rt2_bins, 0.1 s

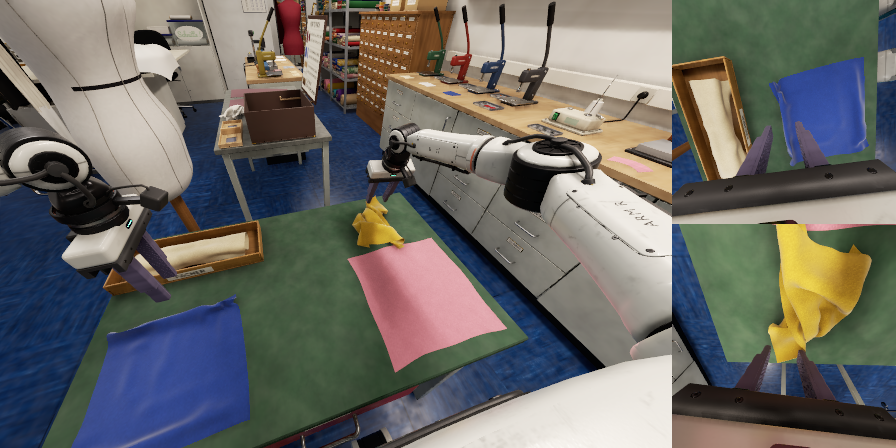R 706 -346 834, 35 0 -94, 12 99 4, 49. L 475 222 918, 0 0 -100, -100 1 0, 42. Base. Head -17 43. Camera 149 -25 1298, 70 -22 -68, -30 -95 0

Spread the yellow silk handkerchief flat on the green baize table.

0 131 133 128 127 130 128 166 128 128 128 128 128 128 171 128 128 128 128 128
